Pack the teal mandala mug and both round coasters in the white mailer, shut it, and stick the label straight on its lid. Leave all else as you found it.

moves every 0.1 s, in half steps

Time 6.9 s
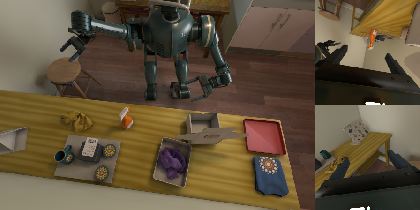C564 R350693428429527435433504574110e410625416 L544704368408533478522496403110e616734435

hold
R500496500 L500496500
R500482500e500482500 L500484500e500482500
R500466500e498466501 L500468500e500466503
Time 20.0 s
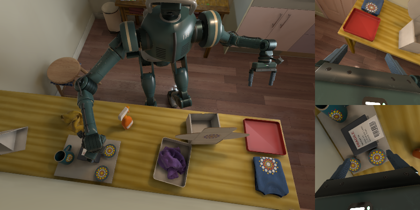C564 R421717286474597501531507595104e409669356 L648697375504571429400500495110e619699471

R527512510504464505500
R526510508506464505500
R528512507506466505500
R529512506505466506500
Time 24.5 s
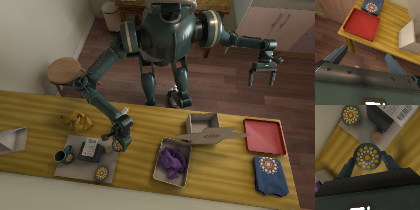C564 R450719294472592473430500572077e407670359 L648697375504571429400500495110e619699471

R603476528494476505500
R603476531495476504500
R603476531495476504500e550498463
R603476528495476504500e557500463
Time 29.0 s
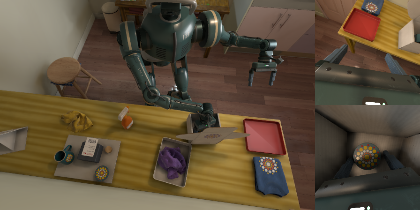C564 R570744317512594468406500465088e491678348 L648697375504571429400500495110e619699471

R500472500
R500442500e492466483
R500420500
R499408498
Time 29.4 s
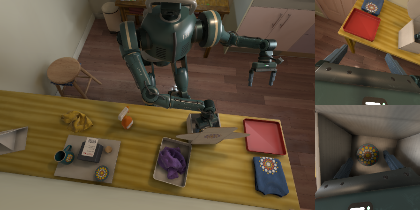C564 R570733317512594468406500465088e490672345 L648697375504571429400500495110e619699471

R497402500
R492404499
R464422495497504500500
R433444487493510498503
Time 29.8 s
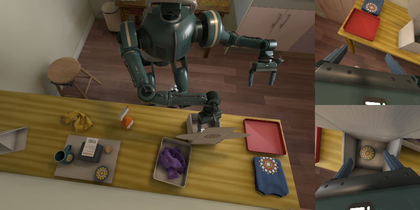C564 R567712317512594467406500466088e485663341 L649697375504571429400500495110e619699471

R410470482490512497500
R398488481490514497500
R394496481490514497500
R394498481489514498500
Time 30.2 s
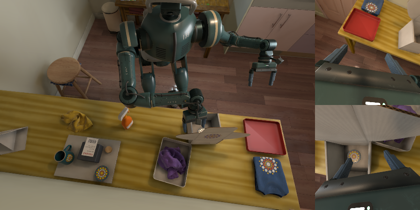C564 R545708313511591459403501476091e464663337 L648697375504571429400500495110e619699471

R394498481489514498500
R394498481489514498504e402492506
R394498481490514500500
R396496480490514500504
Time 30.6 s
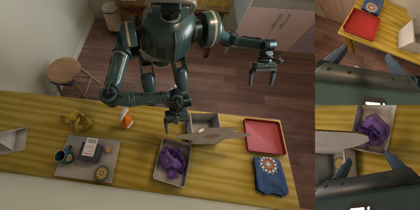C564 R522707309507587450401500486095e442662338 L648697375504571429400500495110e619699471

R396496480490514500500
R394496481490514500500
R395498479490514500500
R395500476493514500500
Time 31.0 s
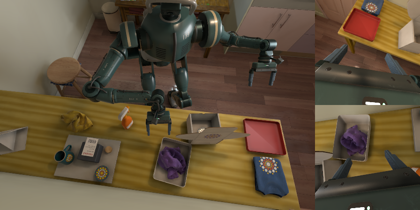C564 R498706305502582443400500497096e422661345 L648697375504571429400500495110e619699471

R397504472496516501503
R401506467498516501500
R403510460503516500500
R404514454504518499500
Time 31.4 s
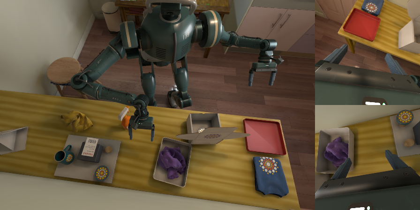C564 R476708297495582443400500509099e408660355 L648697375504571429400500495110e619699471

R407520449507518500500
R411524447512518499500
R415524443513518498500
R420524442513518498500
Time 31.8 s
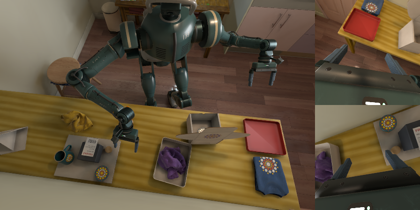C564 R455713285489586450403500523099e403660360 L648697375504571429400500495110e619699471

R420526442513518498500e507496492
R419528441514518495500
R420526440514520495500
R423526443514518495500
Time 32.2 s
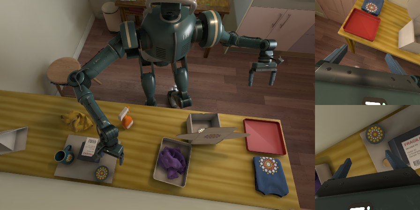C564 R437719272485591462407500537099e406660357 L648697375504571429400500495110e619699471

R433522450511516494500
R447518462508512497500
R472510479504506499500
hold
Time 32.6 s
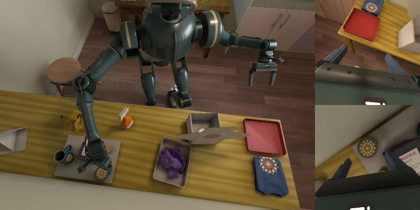C564 R426722264485594469411500545099e412662352 L648697375504571429400500495110e619699471

hold
hold
R495516494
R493534488500498500500
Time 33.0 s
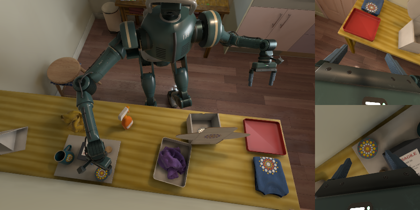C564 R425724263485594469411500545099e412662352 L648697375504571429400500495110e619699471

R494542485
R494542485
R493540488
R494538489
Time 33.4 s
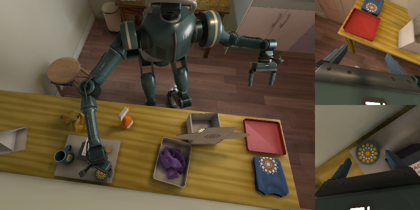C564 R424732261485594470410500544099e417666349 L648697375504571429400500495110e619699471

R494530489
R495524494
R498514497
R499504498
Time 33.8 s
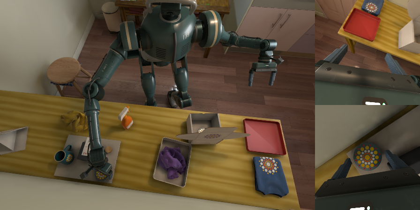C564 R423738259485594469410500544099e420669348 L648697375504571429400500495110e619699471

hold
hold
R500500500500500500460
R500500500500500500460
R500500500500500500460
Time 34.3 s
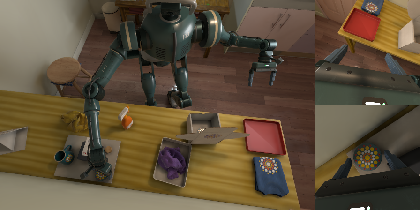C564 R423738259485594469410500544090e420669348 L648697375504571429400500495110e619699471

R500500500500500500460
R500500500500500500460
R500500500500500500490
R500500500500500500490
R500500500500500500490
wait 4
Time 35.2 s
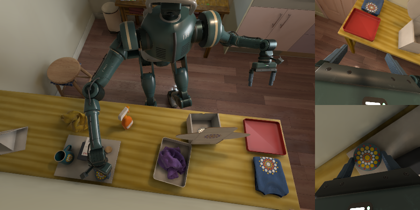C564 R423738259485594469410500544077e420669348 L648697375504571429400500495110e619699471

R500480500
R501458502500498500500
R508438504500496500500
R520430510500494500500e473462510
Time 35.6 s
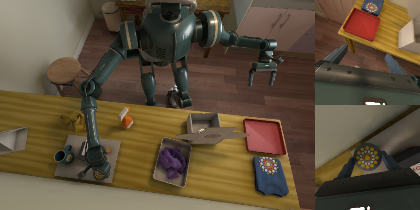C564 R424728259485594469409500542077e417666349 L648697375504571429400500495110e619699471

R543440528497492500500
R567458543496486501500
R581472549497482502500
R587478553497482502500
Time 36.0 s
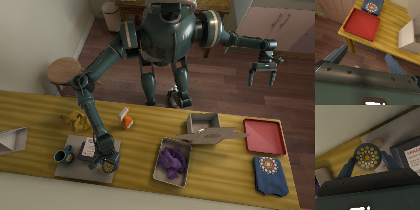C564 R439719269488593465405500532077e410660353 L648697375504571429400500495110e619699471

R588480554496482501500
R589480556496482501500
R589480553496482501500
R589482553496482501500
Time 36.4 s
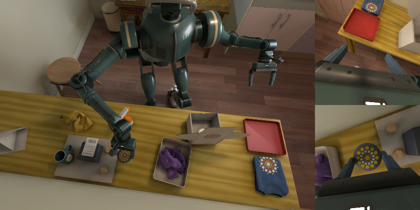C564 R459715281492591460402500518077e408660355 L648697375504571429400500495110e619699471

R589482553496482501500e510492490
R589480553494482499500
R591480555496482498500
R589482556497482500500
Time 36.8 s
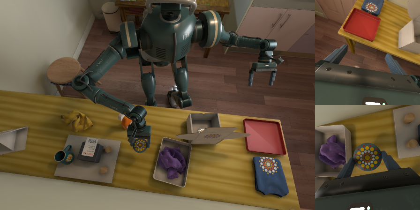C564 R477711291498590456400500506077e412659352 L648697375504571430400500495110e620699471

R588480554496482501500
R589480553496482501500
R589480553494480499500
R589480553494480499500
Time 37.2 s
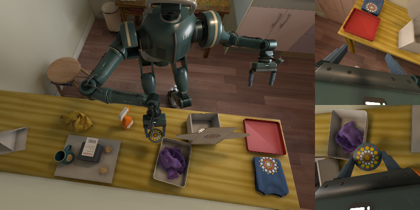C564 R499706305505588452401500490077e421659346 L648697375504571430400500495110e620699471

R593484551497480500500
R595488547499478498500
R597492540500472500500
R602494534501470502500
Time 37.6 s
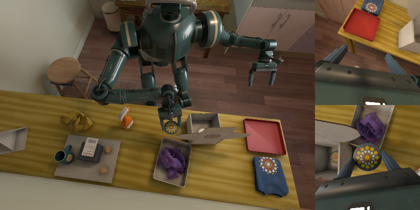C564 R520704315514588454404500471077e435660339 L648697375504571430400500495110e620699471

R603500525503468500500
R599504519506464501500
R594508512507464502500
R591510505507466502500
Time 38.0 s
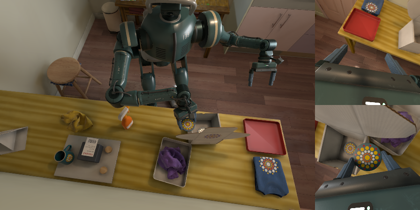C564 R542705318523590462415500447077e452660336 L648697375504571430400500495110e620699471

R586512501508466504500
R582512499508464504500
R582512499506464505500
R579514499505466506500
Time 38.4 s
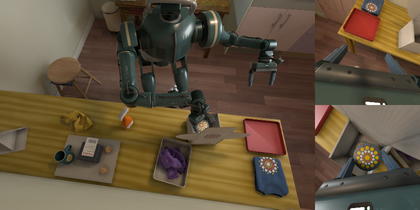C564 R561708318528593475432500426077e468660337 L648697375504571430400500495110e620699471

R569512499505472506500
R553508498504478505500
R529504499501486502500
hold
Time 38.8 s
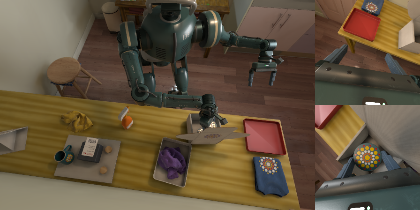C564 R570710318528594481443500418077e480661339 L649697375504571430400500495110e620699471

hold
hold
R504524495
R504550492e506518505
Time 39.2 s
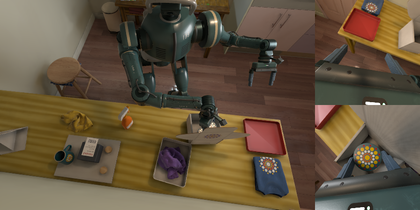C564 R571712317528594480443500418077e481662339 L648697375504571429400500495110e620699471

R502572493e508528507
R500584497
R500592500
R500588500
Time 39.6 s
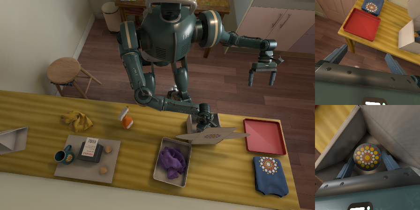C564 R571733317528594481443500418077e482670342 L648697375504571429400500495110e619699471

R498570501
R501548502
R501532502
R500522500
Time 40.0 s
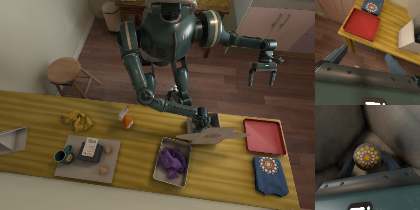C564 R571743317528594480443500418077e484676344 L648697375504571429400500495110e619699471

R497512500
R497510500
hold
R497508500501502502500
hold
R497508500501500502511
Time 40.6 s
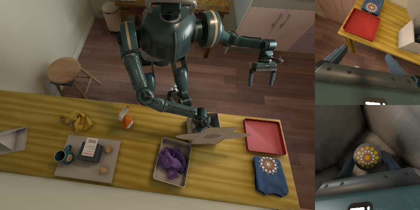C564 R571743317529594480443500418077e483677344 L648697375504571429400500495110e619699471

R497504500
R499496498
hold
R500496500
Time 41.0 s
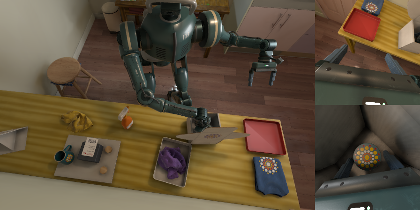C564 R571743317528594481443500418088e484676344 L648697375504571429400500495110e619699471

hold
hold
R500472500
R500440500
R500418500
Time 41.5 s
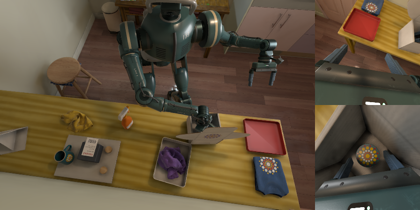C564 R571734317528594481443500418088e483673343 L648697375504571429400500495110e619699471

R498406501
R497400500500502500500e488444484
R489402498500504500500
R459420498498514497500
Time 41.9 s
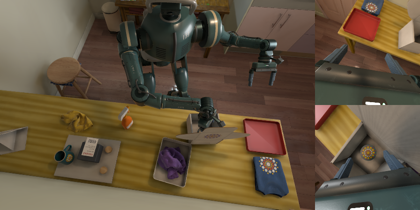C564 R569712317528594479441500419088e480662339 L649697375504571429400500495110e619699471

R426440495495524494500
R407462492494532492500
R400476492492534493500
R394482491492536493500
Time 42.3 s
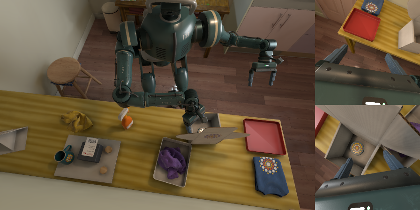C564 R548704315527591468424500436088e461658336 L648697375504571429400500495110e619699471

R392482493492536493500
R392484493491536494500
R391484491491536494500
R391482491489536496500
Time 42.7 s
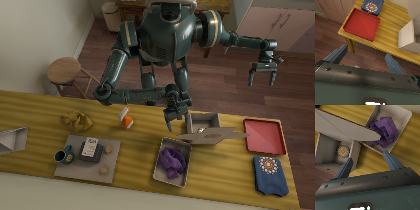C564 R524700314521587455409501459088e440658338 L648697375504571429400500495110e619699471

R392482493490536497500
R391482494490536497500e420484530
R390484492490536497500e419486535
R388484491490536500500
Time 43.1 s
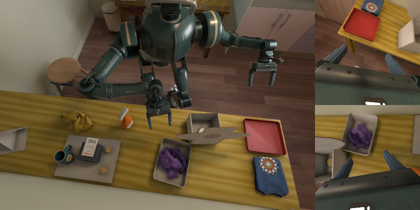C564 R500696312509582444401501485088e422655345 L648697375504571429400500495110e620699471

R389488488491536502500
R389492485493534500500
R388498483493534500500
R388504481496534501500
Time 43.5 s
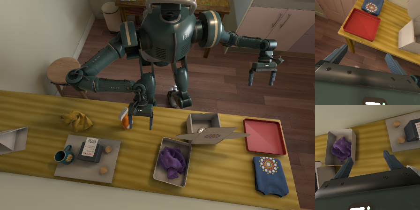C564 R475694309493579439401501511088e406655356 L648697375504571429400500495110e620699471

R392508478498534501500
R392512475498532501500
R394518474498532501500
R394522471501532502500
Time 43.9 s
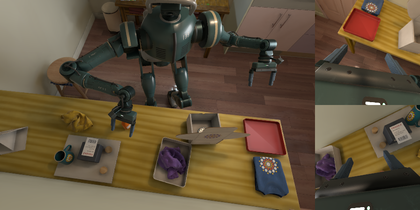C564 R451698303478578442407500536088e396655367 L648697375504571429400500495110e620699471

R396522470501530502500
R396520470500530500500e478492534
R397520472500530500500
R397522472500530500500
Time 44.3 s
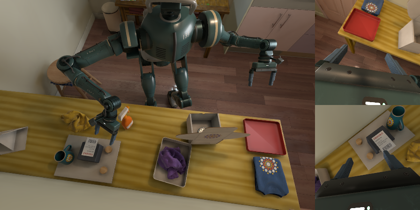C564 R428702297465579449417500556088e391654375 L648697375504571429400500495110e619699471

R395524473500530500500
R397522472500530500500
R397520472500530500500
R398522474502530499500
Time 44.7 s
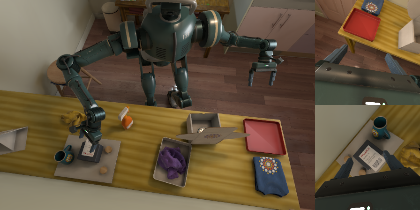C564 R404707291455579459433500574088e390655377 L648697375504571429400500495110e619699471

R398522474500530500500
R400522472500530500500
R403520473500530500500
R415518476500526500500
